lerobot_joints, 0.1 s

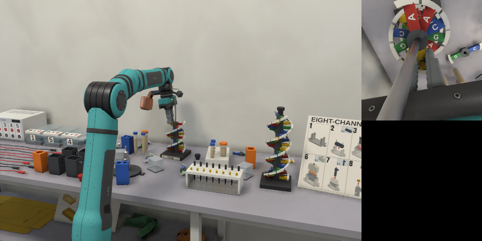R joints -18 12 81 -9 88 -82, 756 190 182, 2 -15 -99, -98 -18 0, 13. Base. Camera -493 -777 590, 78 57 -25, 58 -81 -1
{"j1.pos": -18.0, "j2.pos": 12.4, "j3.pos": 80.7, "j4.pos": -8.7, "j5.pos": 88.1, "j6.pos": -82.3, "grip.pos": 12, "forward.pos": 0.0, "left.pos": 0.0, "turn_left.pos": 0.0}

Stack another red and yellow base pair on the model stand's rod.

{"j1.pos": -18.0, "j2.pos": 12.4, "j3.pos": 80.7, "j4.pos": -8.7, "j5.pos": 88.1, "j6.pos": -82.3, "grip.pos": 23, "forward.pos": 0.1, "left.pos": 0.1, "turn_left.pos": 0.0}
